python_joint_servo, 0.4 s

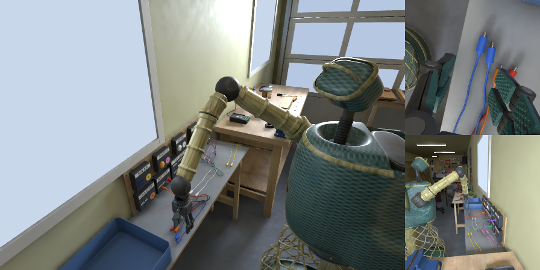R joints 124 -6 44 100 -49 -41 -5, 639 189 71, 0 4 -100, 97 -23 -1, 56. Torso joints 622. Base. Camera 325 843 942, 27 -84 -48, -96 -29 -2
arm.servo_j([2.165, -0.101, 0.760, 1.746, -0.862, -0.720, -0.079])
arm.gripper.move(0.056)
torso.move(0.622)
base.move(0.000, 0.000, 0.000)

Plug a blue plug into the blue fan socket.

arm.servo_j([2.158, -0.106, 0.754, 1.744, -0.866, -0.715, -0.082])
